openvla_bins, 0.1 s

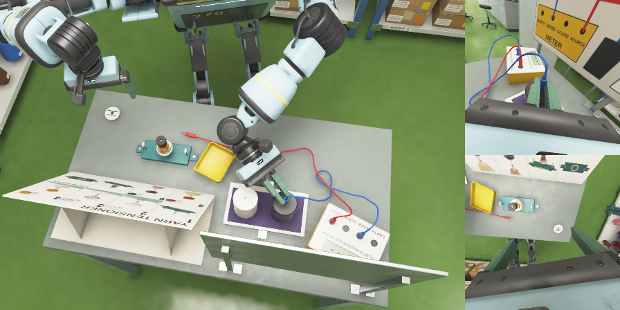R -302 -141 967, 3 38 92, -99 15 -3, 110. L 126 105 986, 60 80 2, -78 59 -20, 11. Camera 1080, -3 -38 -92

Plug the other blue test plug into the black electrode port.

128 128 128 128 128 128 255 128 129 131 128 128 128 0
